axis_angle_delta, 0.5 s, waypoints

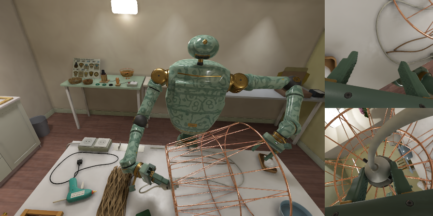R 572 -129 165, 36 93 -1, -24 8 -97, 38. L 285 389 136, 16 -50 -85, -33 -84 43, 74. Base. Camera 988 -114 794, -86 -9 -51, -13 99 3

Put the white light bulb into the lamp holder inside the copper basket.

right position: 0.0 0.0 0.0; gripper: 0.0
left position: 0.4 6.4 -2.1; rotation: 0.58 0.81 -0.04 33.5
